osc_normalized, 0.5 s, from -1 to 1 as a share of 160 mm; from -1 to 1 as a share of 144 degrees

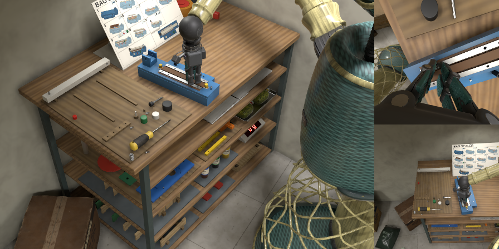R 553 -332 89, -5 -2 -100, 27 -96 0, 15. Base. Camera 601 1130 1276, -1 -71 -70, -100 1 0

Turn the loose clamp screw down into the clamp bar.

[-0.006, 0.002, -0.023, 0.000, 0.000, 0.000, 1.00, 0.000, 0.000, 0.000]
